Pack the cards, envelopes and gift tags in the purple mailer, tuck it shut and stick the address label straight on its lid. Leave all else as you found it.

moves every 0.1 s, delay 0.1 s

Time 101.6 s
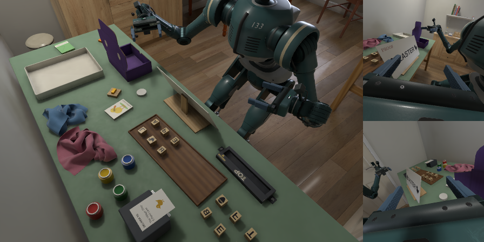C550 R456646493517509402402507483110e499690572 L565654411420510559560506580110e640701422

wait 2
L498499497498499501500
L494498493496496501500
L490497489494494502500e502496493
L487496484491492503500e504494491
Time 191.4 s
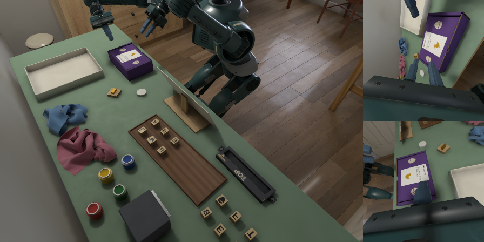C550 R405663525543567439418500443000e439648601 L449654520437561452549579537031e497602476

R483478532500517500529 L506490500
R484482532499523500500
R485484532499526500527 L500500500500500500500
R486485532499527500500 L500500500
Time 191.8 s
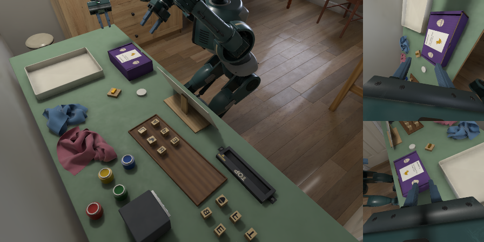C550 R397653540522566428404500471035e444644618 L452650520438562452549579537060e502596476

R486485532499527500525
R485485533499528500500
R486486532499526500500
R491492520499516500500
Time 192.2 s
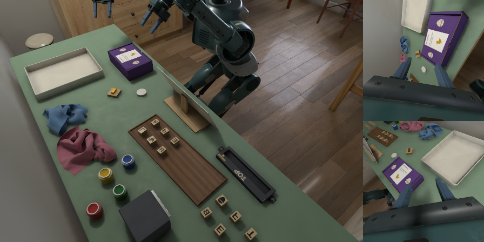C550 R391647554492565424401500510060e451643633 L452649520438562452549579537060e502596476

R497497507
hold
hold
hold
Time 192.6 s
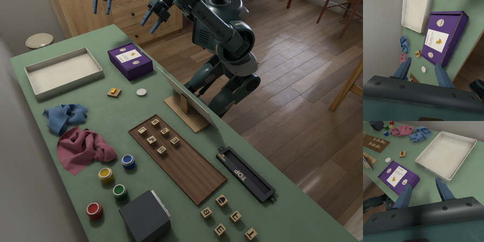C550 R390646555489565425401500515060e452643634 L452650520438562452549579537060e502596476

hold
hold
hold
hold
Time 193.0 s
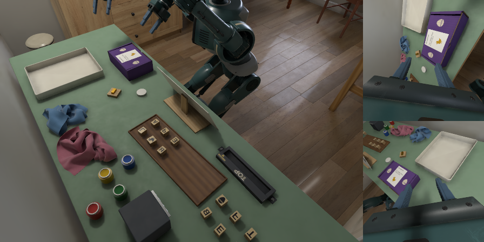C550 R390646555489565425401500515060e452643634 L452650520438562452549579537060e502596476

hold
hold
hold
hold
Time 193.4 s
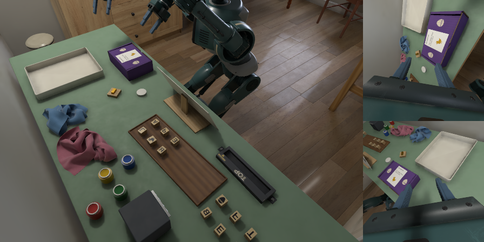C550 R390646555489565425401500515060e452643634 L452650520438562452549579537060e502596476

done
